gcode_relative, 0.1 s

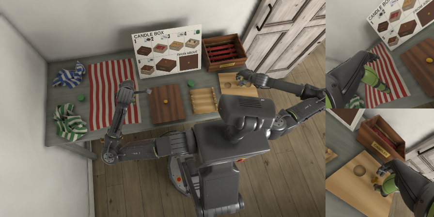R 411 -277 876, 0 0 -100, 100 2 0, 31, tips 15 24 124, 24 70 126, 6 70 125, -10 40 66, -22 39 60. L 370 392 1043, 0 0 -100, -100 0 0, 96, tips 15 12 123, 21 -106 124, 4 -106 125, -13 -107 122, -28 -104 102. Base. Camera -136 302 2052, 36 -5 -93, -18 -98 -2

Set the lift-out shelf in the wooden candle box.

T1 G91 G1 X0.3 Y-0.2 Z-5.4 A0.0 B-0.7 C0.0 S31.2
